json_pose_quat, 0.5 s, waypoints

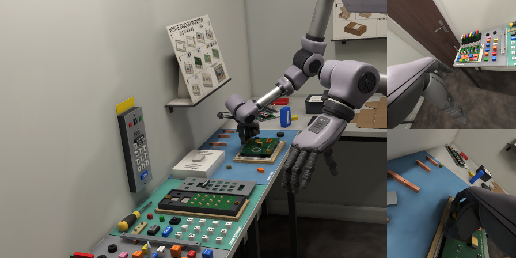R 299 -478 31, 0 1 -100, -74 -67 -1, 8, tips 16 31 109, 22 63 110, 5 44 74, -11 40 66, -27 38 59. L 593 424 283, 0 0 -100, -100 0 0, 96, tips 15 12 123, 26 -105 124, 5 -106 125, -16 -106 122, -40 -102 103. Base. Camera 1113 1197 706, -31 -90 -30, -93 36 -11
{"right": {"position": [0.299, -0.478, 0.031], "rotation": [0.004, -0.913, 0.407, 0.001], "gripper": 0.008, "thumb": [0.016, 0.031, 0.109], "index": [0.022, 0.063, 0.110], "middle": [0.005, 0.044, 0.074], "ring": [-0.011, 0.040, 0.066], "little": [-0.027, 0.038, 0.059]}, "left": {"position": [0.593, 0.424, 0.283], "rotation": [0.000, -0.707, 0.707, 0.000], "gripper": 0.096, "thumb": [0.015, 0.012, 0.123], "index": [0.026, -0.105, 0.124], "middle": [0.005, -0.106, 0.125], "ring": [-0.016, -0.106, 0.122], "little": [-0.040, -0.102, 0.103]}, "base": [0.000, 0.000, 0.000]}

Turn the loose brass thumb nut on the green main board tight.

{"right": {"position": [0.273, -0.467, 0.031], "rotation": [0.004, -0.913, 0.408, 0.000], "thumb": [0.015, 0.030, 0.109]}, "left": {"position": [0.593, 0.425, 0.283]}}
